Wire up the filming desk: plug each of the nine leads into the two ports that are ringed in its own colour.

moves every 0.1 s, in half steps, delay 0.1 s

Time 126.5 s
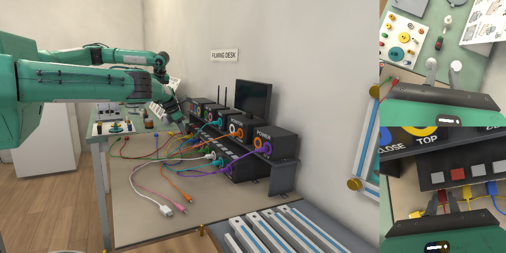C517 R492592520539591514535499406027e457520422 L451551572478591536586500552031e370495566

R487472493503504500500
R479454481503510500500
R472440460501516501500
R468432439500518500500 L500502492
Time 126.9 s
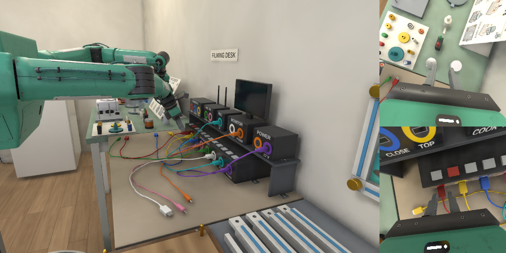C517 R489585518540591513530500405027e459517419 L451551572478591536586500552031e370495566

R470434420500520500500 L507512482
R473442409500524500500 L517526466
R483454399500526500500 L527542451
R493466395499528501500 L533552442
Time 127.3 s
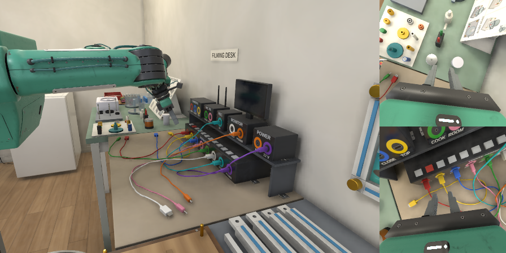C517 R483572500542590507515501401027e469505407 L454556567478591536586500552031e373496566

R503476391499532501500 L537558435
R510484390499532501500 L539560431
R517492388499532501500 L537562432
R520498388500534500500 L539562434
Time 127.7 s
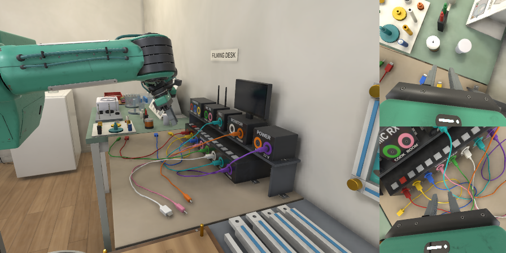C517 R484567477542590497492501400027e476500390 L462569553478590536586500552031e384501561

R521500390500534500500 L539562431
R521498390499534501500 L537560435
R522498388499534501500 L533562445
R521502390500534500500 L523560461
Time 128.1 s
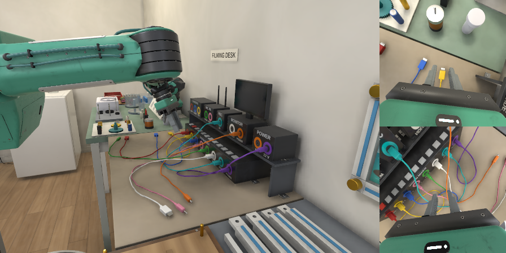C517 R489567454540591487467501405027e481498373 L471583540478590536586501552031e397508554

R518506390500532500500 L514548480
R517508391499532501500 L507532493
R515514393499532501500
R514524394499532499500 L499500499
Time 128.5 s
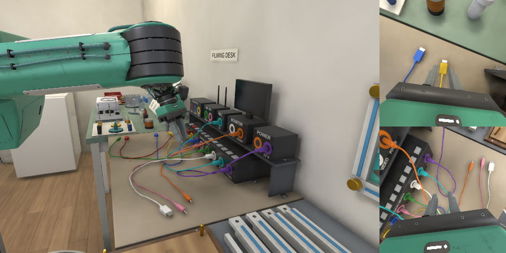C517 R494569430536591478445501416027e482499354 L474593536478591536586501552031e403514549

R512534395499532499500
R508542400500530500500
R507548404500528500500
R507554410499526501500
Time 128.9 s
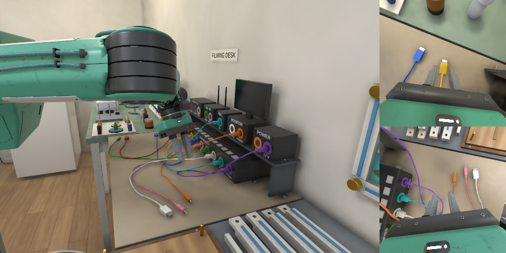C517 R496577408530591470428501431027e481503336 L474593536478591536586500552031e403515549

R504558421499526501500
R501558438500526500500
R500548466500522500500
R499534487499514499500
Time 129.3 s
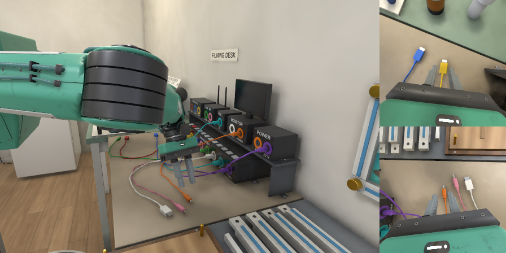C517 R497590393523591464415500447027e478510324 L474593536478591536586500552031e403515549

R499516499499506499500
hold
hold
R497498500
hold
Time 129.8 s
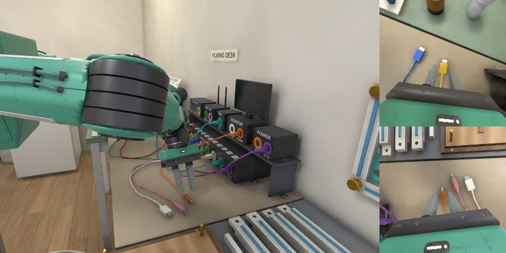C517 R498593392522590463413500450027e478512325 L474593536478591536586500552031e403515549

hold
R497498503 L497500503
hold
hold
hold
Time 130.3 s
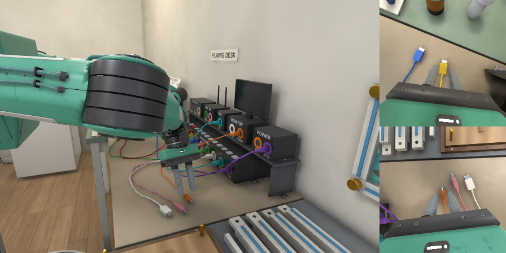C517 R497593392522590463413500450027e478513325 L474593536478591536586500552031e402515549

R499512501501500501500 L499510499501498499500
R499524504 L500524500501496499500
R497528503 L500528500e511510489
R497524500 L499522501
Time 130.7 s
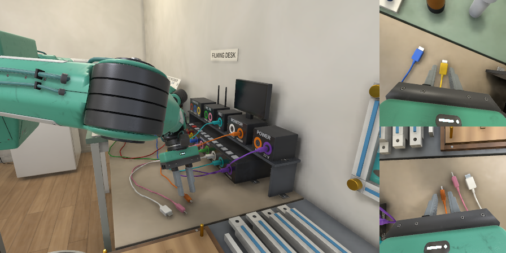C517 R497596393521591463413500450027e478514326 L474596536478590536585500553031e403516549

R499512499 L499510499
hold
hold
R499502499500498500473 L499502499499500499470
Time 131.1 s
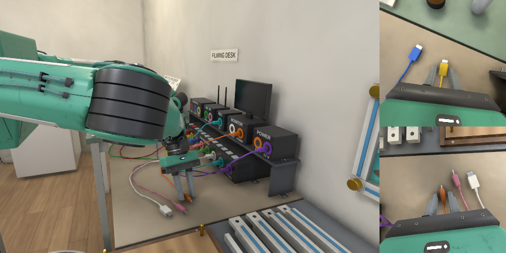C517 R497599393521591463413500450027e478515326 L474599536478590536585499553030e404517548

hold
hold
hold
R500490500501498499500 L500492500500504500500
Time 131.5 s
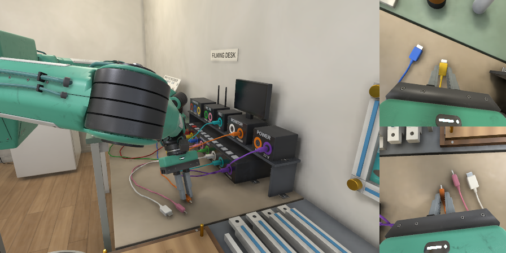C517 R497599393521591463414500449012e478515326 L474599536478591536585499553020e404517548

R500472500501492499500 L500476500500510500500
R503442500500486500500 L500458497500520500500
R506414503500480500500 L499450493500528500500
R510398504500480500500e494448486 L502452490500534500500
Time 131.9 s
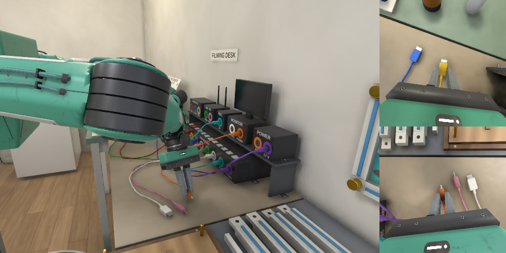C517 R498593393524591465417500445012e478512324 L475595536481591538589500546020e402514549

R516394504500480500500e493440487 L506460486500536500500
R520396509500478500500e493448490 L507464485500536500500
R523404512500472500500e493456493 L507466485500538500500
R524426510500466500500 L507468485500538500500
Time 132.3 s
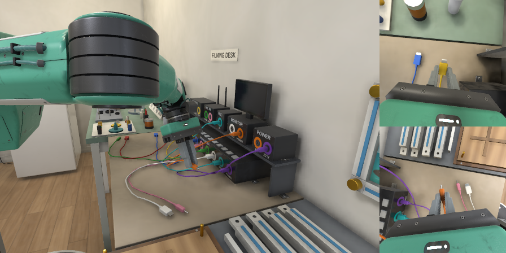C517 R502571395529591470427501432012e476500321 L476585533491591541598500521020e400508551

R523450509499464499500 L506468483500536500500
R523472509499464499500 L509466483499538499500
R523486509500462500500 L509468483500538500500
R520494509500462500500 L510468485500536500500
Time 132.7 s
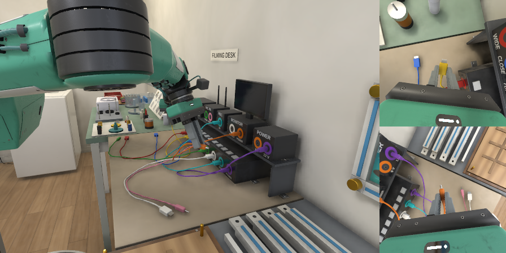C517 R507559397536591478447500415012e474495318 L478579530504591542600500492020e397504553

R518498507500464500500 L513472485500536500500
R518500507500464500500 L514476486500538500500
R520498509501462499500 L516476487499538499500
R523498509501462499500 L519478487499536499500
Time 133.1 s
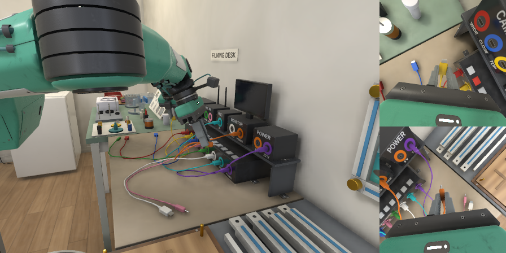C517 R512559399540591489473500404012e473496314 L481573527515591540593500464020e395501554

R523498509500464500500 L521482487500538500500
R525500512499464499500e499502496 L523484489500538500500
R532502513499462499500e500500500 L523484489500538500500
R546506519500462500500 L523484489501536499500
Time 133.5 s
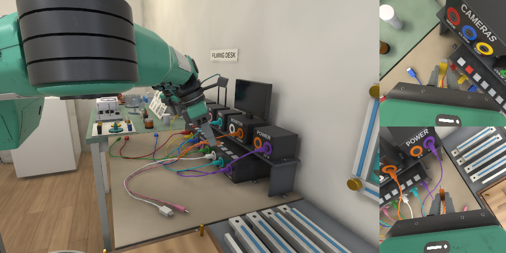C517 R517559401542591501501500400012e471497311 L486569524526591533580500440020e394499555

R565512526501464499500 L523484489501536499500
R577516530501470499500 L524484490500538500500
R582518532500476500500 L524484490499538499500e501494499
R572512528500484500500 L527484490499536499500
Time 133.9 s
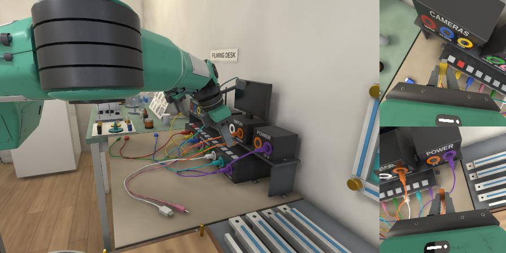C517 R531562407540591512527500404012e473499315 L491566522534591525559500419020e393499556

R552506522500492497500 L530486493500534500500
R530502513 L534492498500528500500
R511500503 L538494505
R500498500500500500500 L530496507501504499500
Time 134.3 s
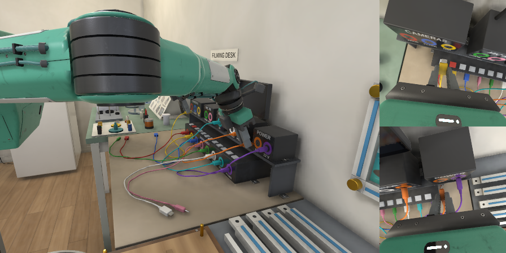C517 R543565412540591515535500406012e477501322 L499564521540591515536499407020e395498554

L513498504501502499500
hold
hold
hold
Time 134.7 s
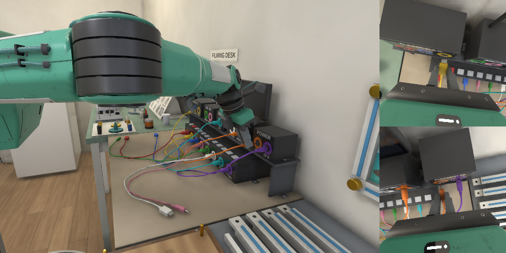C517 R544565412539591515535500406012e477501322 L503564522540590515535500406020e396499553

hold
L499498501
L500494503499502501500
L501494504
L504496504500502500500
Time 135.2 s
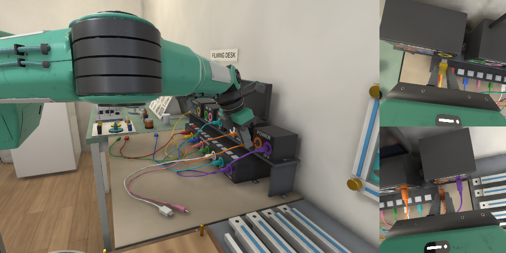C517 R544565412539591515535500406012e477501322 L503563522540591514535499406020e396499554

L508498503
L508498503
L508498503
L508496503
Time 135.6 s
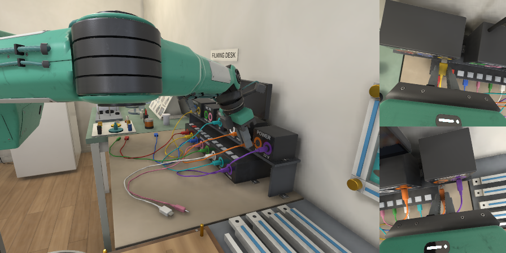C517 R543565412539591515535500406012e477501322 L505563523540591514534499406020e397499553

L510496504
L514496506
L520498509
L523498512
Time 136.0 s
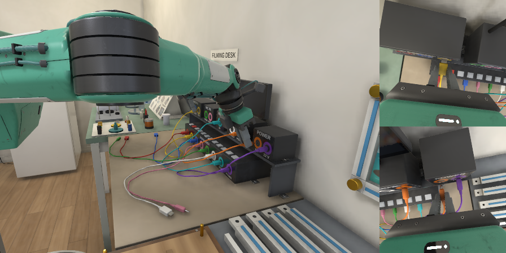C517 R543564412540591515535500406012e477501323 L505563523538592513534500406020e399499552

L527498513
L504502501500500500500
hold
hold
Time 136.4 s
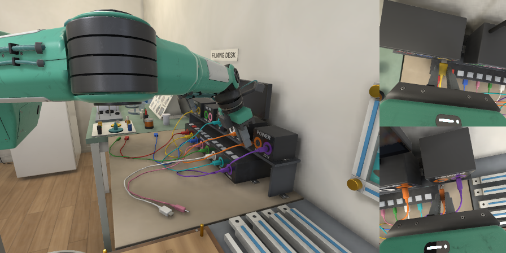C517 R543564412540591515535500406012e477501323 L505563523536592513534500406020e399499551

L503496500
hold
hold
L499494499
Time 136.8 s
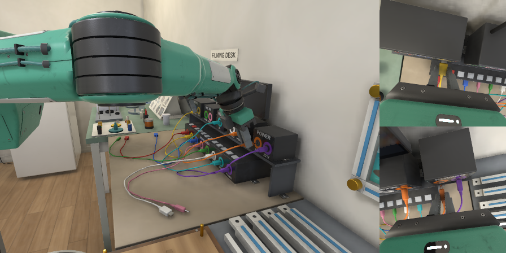C517 R544564412539591515535500406012e477501322 L506564523536592513534500406020e399500551

hold
hold
hold
L501494499
L504494501
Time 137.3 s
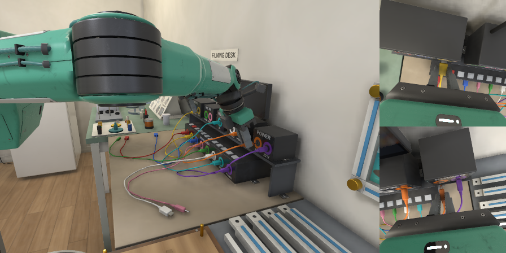C517 R544565412539591515535500406012e477501322 L506564523536592513534500406020e399499552

L508494503
L513496504
L517496506
L521496507
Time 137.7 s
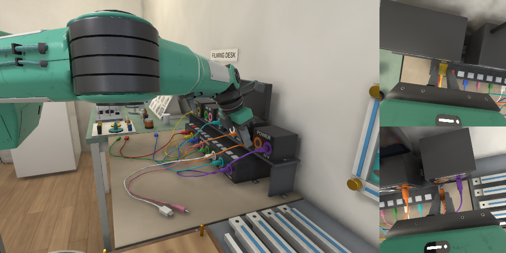C517 R543564412540591515535500406012e477501322 L506564523535593513534500406020e400500551

L525496512
L530496513
L534496515
L503502500500500500500
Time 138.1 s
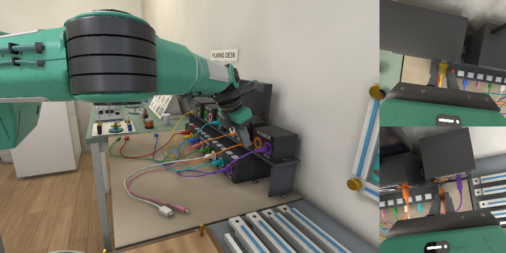C517 R543564412540591515535500406012e477501323 L506564523533594512534500406020e401500550

hold
hold
hold
hold
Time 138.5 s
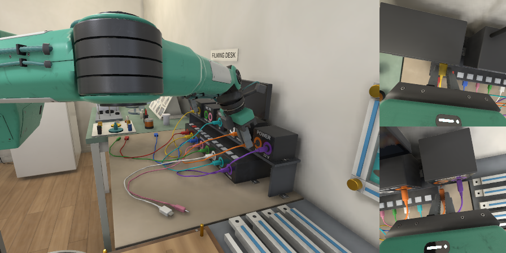C517 R544565412539591515535500406012e477501323 L507564524533594512534500406020e401500550

hold
hold
L493506496
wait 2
L497498500500500500500
hold
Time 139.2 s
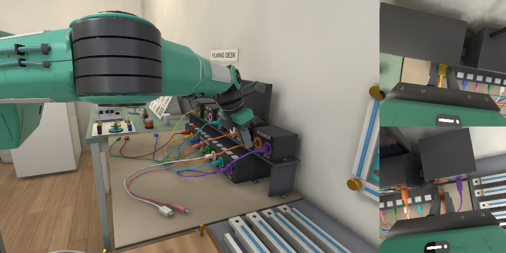C517 R544565412539591515535500406012e477501322 L507564524533594512534500406020e401500550

hold
hold
L497498500
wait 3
L497498500500500500510
hold
hold
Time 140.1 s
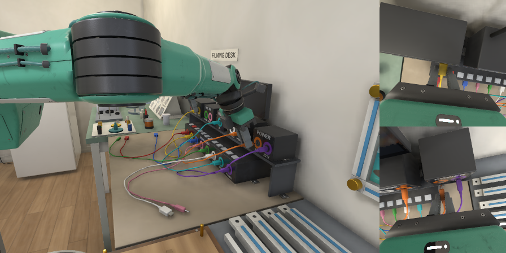C517 R543565412539591515535500406012e477501322 L507564524533594512534500406029e401500550

hold
hold
L492502497503500494500
L487506496504500490500
L489502497503498489500
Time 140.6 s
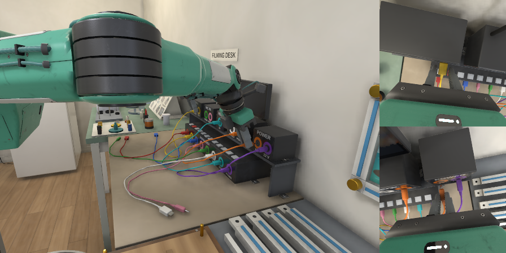C517 R544565412539591515535500406012e477501322 L506564523535593513534500406030e400500550

L494498497503498492500
L497498497501500496500
hold
hold
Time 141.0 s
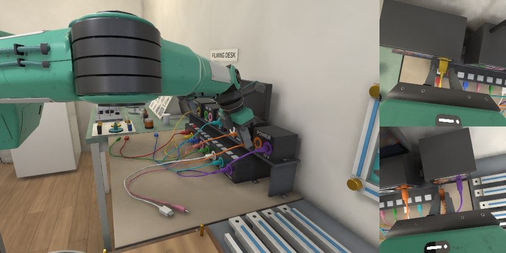C517 R543565412539591515535500406012e477501322 L505565523540591515535500406030e398500552

L497498500500500500470
hold
hold
hold
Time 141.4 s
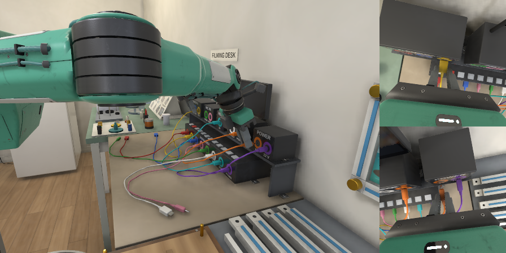C517 R543565412539591515535500406012e477501322 L505565523540591515535500406020e398500552

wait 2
L500498500
L503498503
L508498506
L513498507
L517498509
